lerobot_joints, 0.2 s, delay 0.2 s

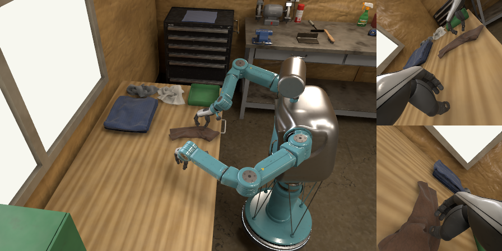R joints 112 29 -109 112 50 -80 103, 563 -111 880, 8 -1 -100, 98 -20 8, 26, tips 15 26 124, 21 67 126, 4 67 125. L joints 92 48 -76 79 99 -62 -29, 619 240 903, 0 0 -100, -57 82 0, 31, tips 15 -24 124, 21 -70 125, 4 -70 125. Torso joints 210. Base. Camera 444 1212 1979, 11 -76 -64, -99 -15 1
{"right_j1.pos": 111.7, "right_j2.pos": 28.7, "right_j3.pos": -108.7, "right_j4.pos": 111.5, "right_j5.pos": 50.1, "right_j6.pos": -79.8, "right_j7.pos": 103.2, "right_grip.pos": 27, "right_thumb_x.pos": 14.7, "right_thumb_y.pos": 26.1, "right_thumb_z.pos": 124.4, "right_index_x.pos": 21.3, "right_index_y.pos": 67.4, "right_index_z.pos": 125.8, "right_middle_x.pos": 3.9, "right_middle_y.pos": 67.1, "right_middle_z.pos": 125.2, "left_j1.pos": 92.4, "left_j2.pos": 48.3, "left_j3.pos": -75.6, "left_j4.pos": 79.2, "left_j5.pos": 99.1, "left_j6.pos": -62.2, "left_j7.pos": -28.6, "left_grip.pos": 32, "left_thumb_x.pos": 14.7, "left_thumb_y.pos": -23.9, "left_thumb_z.pos": 124.2, "left_index_x.pos": 20.8, "left_index_y.pos": -69.9, "left_index_z.pos": 125.3, "left_middle_x.pos": 3.7, "left_middle_y.pos": -70.1, "left_middle_z.pos": 125.1, "t1.pos": 210.1, "forward.pos": 0.0, "left.pos": 0.0, "turn_left.pos": 0.0}

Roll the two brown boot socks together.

{"right_j1.pos": 113.4, "right_j2.pos": 28.0, "right_j3.pos": -110.3, "right_j4.pos": 116.7, "right_j5.pos": 47.3, "right_j6.pos": -83.5, "right_j7.pos": 108.4, "right_grip.pos": 33, "right_thumb_x.pos": 15.6, "right_thumb_y.pos": 23.2, "right_thumb_z.pos": 124.5, "right_index_x.pos": 21.3, "right_index_y.pos": 70.3, "right_index_z.pos": 125.8, "right_middle_x.pos": 3.9, "right_middle_y.pos": 70.0, "right_middle_z.pos": 125.2, "left_j1.pos": 92.5, "left_j2.pos": 48.3, "left_j3.pos": -75.6, "left_j4.pos": 79.3, "left_j5.pos": 99.1, "left_j6.pos": -62.3, "left_j7.pos": -28.5, "left_grip.pos": 33, "left_thumb_x.pos": 14.9, "left_thumb_y.pos": -23.7, "left_thumb_z.pos": 124.2, "left_index_x.pos": 20.8, "left_index_y.pos": -69.9, "left_index_z.pos": 125.2, "left_middle_x.pos": 3.8, "left_middle_y.pos": -69.4, "left_middle_z.pos": 125.1, "t1.pos": 209.3, "forward.pos": 0.1, "left.pos": 0.0, "turn_left.pos": 0.0}
